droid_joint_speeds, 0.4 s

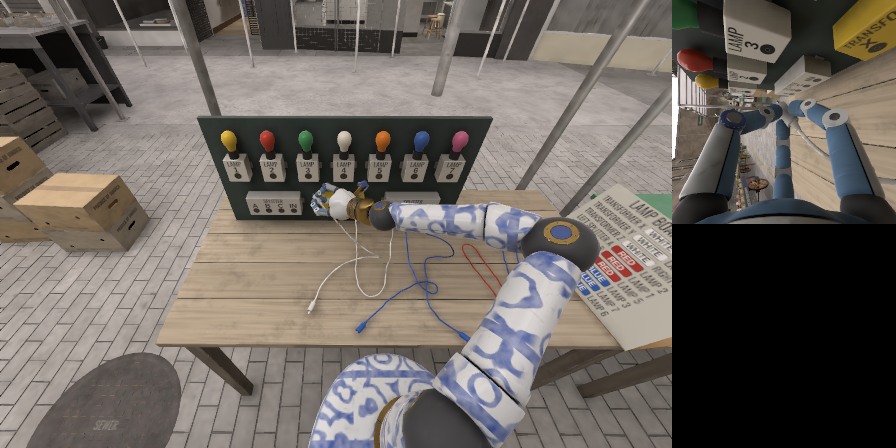R joints 49 64 77 115 10 -12 118, 637 204 254, 65 68 -34, -40 -6 -91, 11, tips 0 -11 145, 14 6 146, -13 6 146. Torso joints 569. Base. Head 0 46. Camera 21 151 775, 70 0 -72, 0 -100 0

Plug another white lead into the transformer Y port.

[-0.50, 0.10, -0.60, -0.07, 0.30, -1.03, 0.61, 1.00, 0.000, 0.000, 0.000, 0.000, 0.000, 0.000, 0.000, 0.000, 0.000, 0.000, 0.000, 0.000, 0.000, 0.00, 0.00]
